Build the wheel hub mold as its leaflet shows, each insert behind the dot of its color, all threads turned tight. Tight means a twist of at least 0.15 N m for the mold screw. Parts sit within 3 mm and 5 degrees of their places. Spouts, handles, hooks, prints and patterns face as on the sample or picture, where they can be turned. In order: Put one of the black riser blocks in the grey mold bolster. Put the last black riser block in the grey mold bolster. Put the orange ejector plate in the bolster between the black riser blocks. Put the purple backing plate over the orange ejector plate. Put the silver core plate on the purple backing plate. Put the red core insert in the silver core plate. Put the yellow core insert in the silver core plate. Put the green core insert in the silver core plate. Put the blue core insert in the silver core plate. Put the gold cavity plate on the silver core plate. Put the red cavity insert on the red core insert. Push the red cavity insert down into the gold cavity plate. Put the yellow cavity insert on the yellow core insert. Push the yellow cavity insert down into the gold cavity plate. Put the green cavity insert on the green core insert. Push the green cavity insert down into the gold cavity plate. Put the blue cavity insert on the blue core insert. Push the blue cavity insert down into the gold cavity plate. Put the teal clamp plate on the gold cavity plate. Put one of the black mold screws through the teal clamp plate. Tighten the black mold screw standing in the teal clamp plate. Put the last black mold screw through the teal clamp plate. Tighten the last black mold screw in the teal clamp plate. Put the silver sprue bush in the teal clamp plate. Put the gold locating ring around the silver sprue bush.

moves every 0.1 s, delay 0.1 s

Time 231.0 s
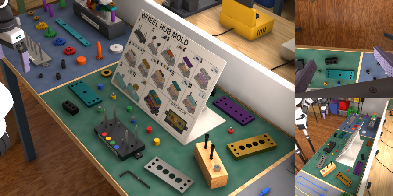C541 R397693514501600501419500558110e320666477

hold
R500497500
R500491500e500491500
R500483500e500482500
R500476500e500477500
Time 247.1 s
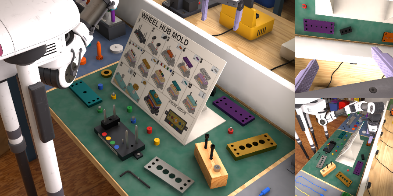C541 R560677548500600500416500554102e476648566

hold
hold
hold
hold
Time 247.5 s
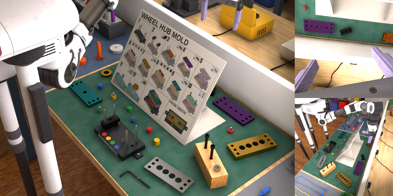C541 R559677547500600500416500554102e476648566

R500506500
R501515500
R501528500
R501539499
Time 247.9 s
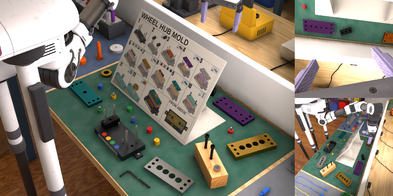C541 R559680547500600500416500554102e475650566

R502548499
R502552499
R502551499
R502545499500500499500
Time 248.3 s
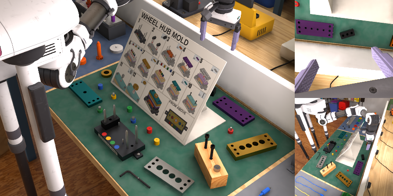C541 R560699547499600500416499554102e475659570

R501532499
R500519499
R500509500
hold
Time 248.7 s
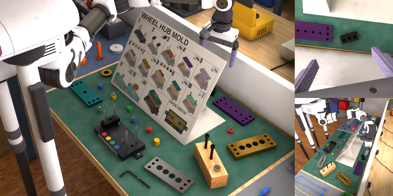C541 R561714547500600500416500554102e474666572

R500500500
hold
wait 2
Re499493499
Re496480497
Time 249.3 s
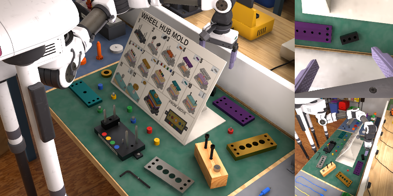C541 R561714547500600500416500554102e474666573

Re495470494
Re496468492
Re497468490
R500500499e498470489
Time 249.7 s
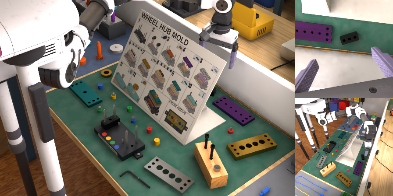C541 R560714547500600500416500554102e473656570

Re498476490
R500500500
R500500501499500500500
hold
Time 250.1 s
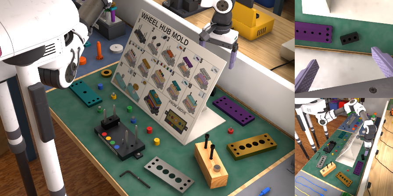C541 R561714547500600500416500554102e472646566

R500500500
hold
R500503500
R500509500e500510505
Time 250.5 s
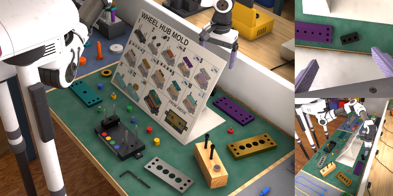C541 R561714547501600500416501554102e472647567

R500519500e501519508
R500532500
R500541500
R500544500
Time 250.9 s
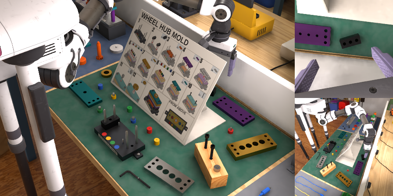C541 R561724547501600500416501554102e473653569

R500538500
R500527500
R500515499
R500506500
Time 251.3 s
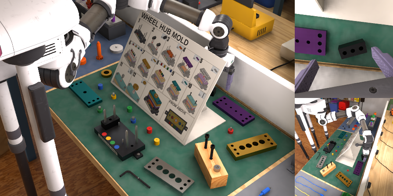C541 R561739547500600499416500554102e475661571

R501501500
hold
hold
Re500493498
Re502481493
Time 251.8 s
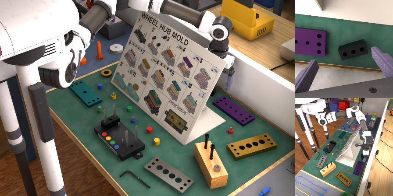C541 R561740547500600500416501554102e475662571

R499500500e503473489
Re505472486
Re506473485
Re506478486
